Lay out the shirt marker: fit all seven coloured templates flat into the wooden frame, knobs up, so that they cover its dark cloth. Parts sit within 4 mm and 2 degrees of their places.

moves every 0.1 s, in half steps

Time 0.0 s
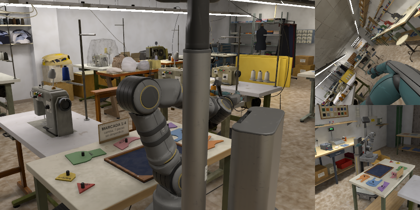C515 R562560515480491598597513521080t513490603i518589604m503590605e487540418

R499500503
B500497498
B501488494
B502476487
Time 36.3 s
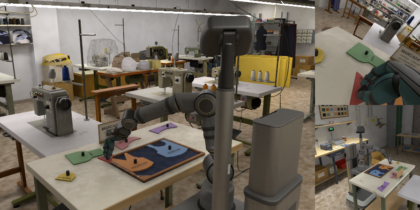C515 R445633538479596484445502583007t512530604i519551604m503549603e544567503

R556502628502454499500
R549506616502458499500
R539518592502466499500
R529532568500474500500
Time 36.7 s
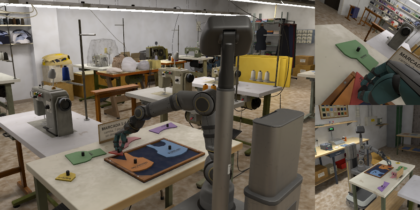C515 R454635558483597480427502568007t512530604i519551604m503549603e544567507

R516536539
R508534518500492500500
R504522505
hold
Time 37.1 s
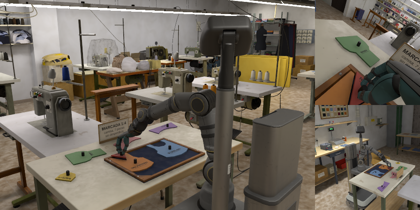C515 R456640561484596479424502564007t512530604i519551604m503549603e541568509

hold
R500498500
hold
hold
R497502499502500495500
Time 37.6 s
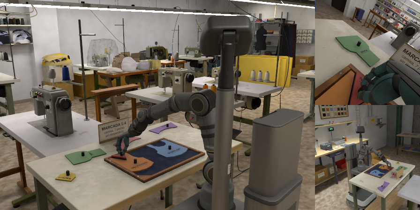C515 R456640561484597479423502564007t512530604i519551604m503549603e541568509

R496502500504500490500
R496506500
R498506501502500495500
R500508500
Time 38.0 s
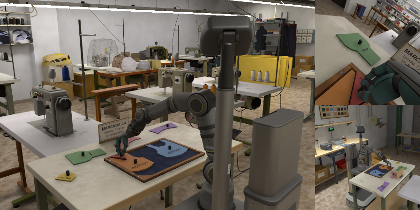C515 R455641561489598481424504564007t512530604i519551604m503549603e540568509

R500508500
R501508502
R501506502
hold
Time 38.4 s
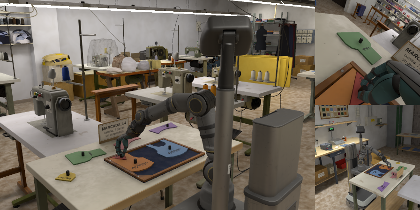C515 R455642561489598481424504564007t512530604i519551604m503549603e539568509

hold
hold
R501492502
R501486502
R501482502
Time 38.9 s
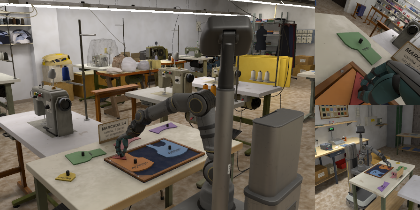C515 R455642561489598481424504564007t512530604i519551604m503549603e540568509

R500486500
hold
R501496502
R501498502
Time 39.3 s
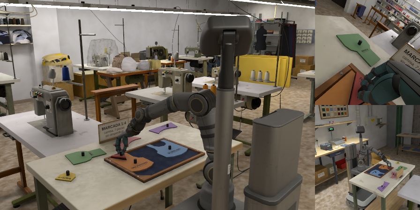C515 R455640561489598481424504564007t512530604i519551604m503549603e540568509

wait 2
R501500502497502499500
R502502504
R502504504
R501504502498500501500
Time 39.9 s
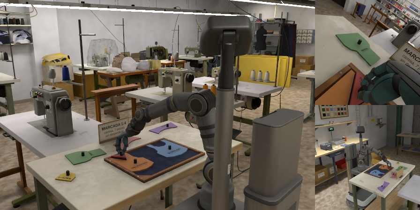C515 R455640561489597480424505565007t512530604i519551604m503549603e540568509

R503506501
R503506501
R501508502
R500510500
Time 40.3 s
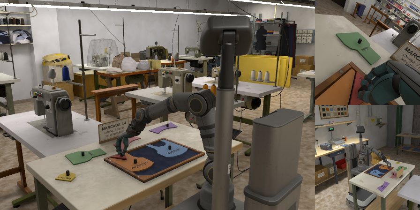C515 R456641561489597479424505565007t512530604i519551604m503549603e540568509

R500510500
hold
hold
R501500502
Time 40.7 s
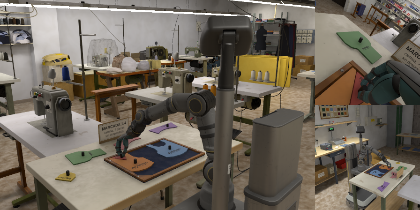C515 R456643561489597479424505565007t512530604i519551604m503549603e539568509

hold
hold
hold
R500492500
R500484500
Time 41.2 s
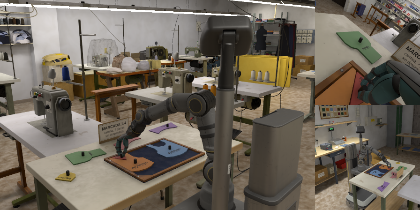C515 R456642561489597479424505565007t512530604i519551604m503549603e539568509

R500480500
R501484502
hold
R499496503
